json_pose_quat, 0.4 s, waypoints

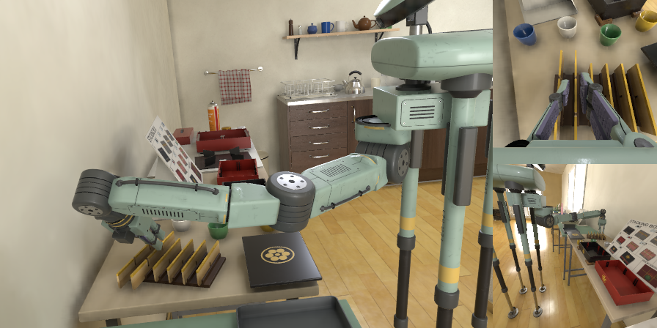R 796 154 877, -14 -67 -73, -98 21 0, 19. Base. Camera 506 981 1290, 6 -96 -28, -100 -5 -7
{"arm": {"position": [0.796, 0.154, 0.877], "rotation": [0.285, 0.585, -0.723, 0.232], "gripper": 0.019}, "base": [0.000, 0.000, 0.000]}

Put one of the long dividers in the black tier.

{"arm": {"position": [0.795, 0.154, 0.850], "rotation": [0.286, 0.584, -0.723, 0.233]}}
